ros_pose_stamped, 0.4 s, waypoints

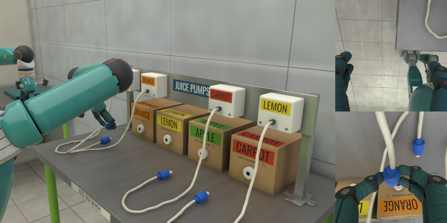R 535 46 105, 51 2 -86, 1 100 3, 20, tips 0 -18 144, 12 19 146, -12 19 147. L 321 309 140, 0 1 -100, 0 -100 -1, 126, tips 0 75 145, 12 -74 147, -12 -74 147. Base. Camera -28 -938 469, 64 72 -27, 75 -66 1
right_pose: {position: {x: 0.5352, y: 0.0461, z: 0.1054}, orientation: {x: 0.007, y: 0.965, z: 0.012, w: 0.262}}
right_gripper: {position: 0.0200}
right_thumb: {thumb_x: 0.0000, thumb_y: -0.0181, thumb_z: 0.1444}
right_index: {index_x: 0.0115, index_y: 0.0193, index_z: 0.1462}
right_middle: {middle_x: -0.0115, middle_y: 0.0187, middle_z: 0.1465}
left_pose: {position: {x: 0.3210, y: 0.3092, z: 0.1401}, orientation: {x: -1.000, y: -0.001, z: 0.001, w: 0.005}}
left_gripper: {position: 0.1261}
left_thumb: {thumb_x: 0.0000, thumb_y: 0.0751, thumb_z: 0.1454}
left_index: {index_x: 0.0115, index_y: -0.0741, index_z: 0.1465}
left_middle: {middle_x: -0.0115, middle_y: -0.0741, middle_z: 0.1465}
base: {forward: 0.0000, left: 0.0000, turn_left: 0.000}

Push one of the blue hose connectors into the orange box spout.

right_pose: {position: {x: 0.5933, y: 0.0747, z: 0.0705}, orientation: {x: 0.009, y: 0.964, z: 0.013, w: 0.265}}
right_gripper: {position: 0.0053}
right_thumb: {thumb_x: 0.0000, thumb_y: 0.0116, thumb_z: 0.1279}
right_index: {index_x: 0.0115, index_y: -0.0052, index_z: 0.1354}
right_middle: {middle_x: -0.0115, middle_y: -0.0072, middle_z: 0.1346}
left_pose: {position: {x: 0.3211, y: 0.3091, z: 0.1401}, orientation: {x: -1.000, y: -0.001, z: 0.000, w: 0.000}}
base: {forward: -0.0003, left: -0.0004, turn_left: 0.000}
